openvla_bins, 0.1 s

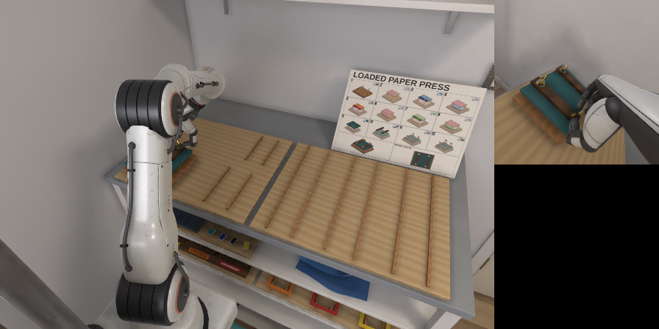R -247 -68 1104, 2 74 67, -97 -15 19, 14, tips 24 42 154, 24 92 157, 9 62 105, -14 57 94, -30 55 85. Base. Camera 742, -5 -75 -66

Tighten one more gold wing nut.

128 128 128 128 128 128 26 128 128 128 128 128 128 128 128 128 128 128 128 128 128 128 128 128 128
